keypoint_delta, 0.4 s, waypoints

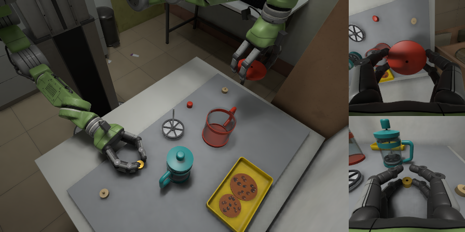R -84 557 235, 80 24 -55, -57 0 -82, 11, tips 18 -14 146, 18 13 145, -18 18 147, -18 -18 147. L 240 387 461, 0 100 0, 86 0 51, 74, tips 18 46 147, 18 -44 147, -18 -46 147, -18 45 147. Base. Camera 600, 3 81 59, 100 -4 0

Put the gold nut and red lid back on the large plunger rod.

R500496500498499496503499504t500501500i500498499m500494498r500507498 L500500500487500492513500507t500493500i503510499m503513499r503488499 B500500500
